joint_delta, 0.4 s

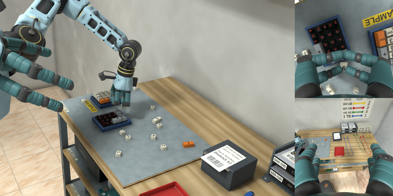R joints 77 36 -29 122 84 -84 112, 430 -33 464, 48 74 -48, 84 -55 -1, 112, tips 19 -66 131, 19 66 131, -19 66 131, -19 -66 131. L joints 52 124 -86 113 -75 67 116, 182 539 58, -15 -12 -98, -66 75 1, 0, tips 19 7 108, 19 -7 108, -19 -11 109, -19 11 109. Torso joints 714. Base. Camera 805 -400 705, -41 78 -48, 87 49 5

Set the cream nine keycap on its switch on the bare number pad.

R501500500500500500500500 L501518496576507462712500t500500501i500501500m500502499r500497499 B500500500
